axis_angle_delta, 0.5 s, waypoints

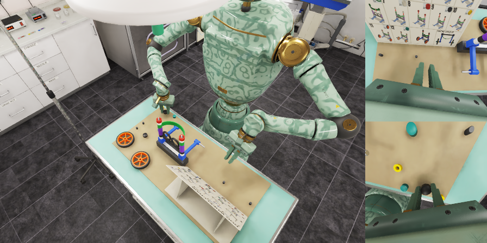R 373 -220 32, 0 0 -100, 50 -86 0, 25. L 429 251 129, 52 -9 -85, -17 -99 0, 14. Base. Camera 878 424 958, -44 -44 -78, -69 73 -2

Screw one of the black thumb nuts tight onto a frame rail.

right position: 4.1 12.0 13.4; rotation: -0.02 -0.03 1.00 18.4; gripper: 0.0
left position: 0.0 0.0 0.0
